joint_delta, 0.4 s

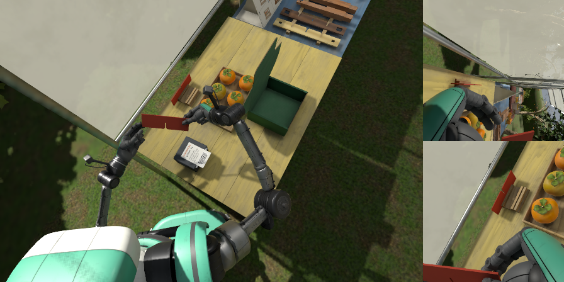R joints 36 53 -6 108 89 -82 75, 504 -211 1059, -11 90 -41, 82 -16 -55, 0, tips 15 38 124, 24 51 126, 7 52 125, -10 43 56, -22 41 51. L joints 11 11 -24 122 26 -32 119, 514 -31 1047, 35 -85 38, -84 -12 52, 29, tips 15 -25 124, 23 -69 125, 7 -69 125, -10 -40 65, -21 -39 60. Torso joints 241. Base. Camera 132 -318 1809, 34 3 -94, -17 -98 -10

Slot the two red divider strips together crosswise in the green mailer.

R525497479498475503449501t502517494i498492497m499492496r500500500l501500501 L569627501533556414450511t500506500i500494500m500494500r500500500l500500499 B500500500
